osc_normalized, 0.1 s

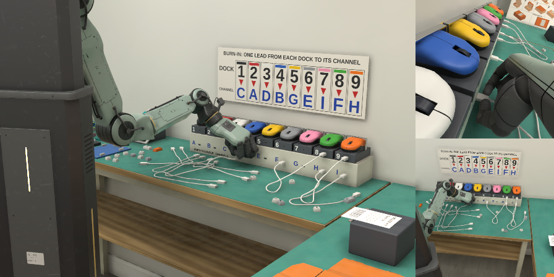R 512 -425 26, 32 -22 -92, -50 -86 3, 1, tips 21 42 128, 25 70 131, 8 55 75, -14 52 67. Base. Camera -1298 -672 552, 95 20 -24, 21 -98 0

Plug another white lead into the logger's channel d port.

[-0.009, 0.000, 0.000, 0.000, 0.000, 0.000, 1.00, -0.013, -0.062, 0.025, -0.013, 0.063, 0.038, 0.000, 0.000, 0.000, 0.000, 0.000, 0.000, 0.000, 0.000, 0.000]
